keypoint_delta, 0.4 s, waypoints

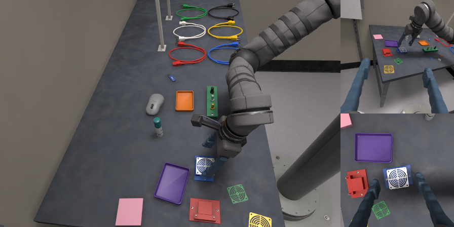R 75 592 284, -29 96 3, 11 0 99, 84. L 372 432 27, -78 40 49, 52 -5 85, 124. Camera 1451, -6 78 62, 100 7 0

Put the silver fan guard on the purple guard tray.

R485550502500500499500500499 L500500500
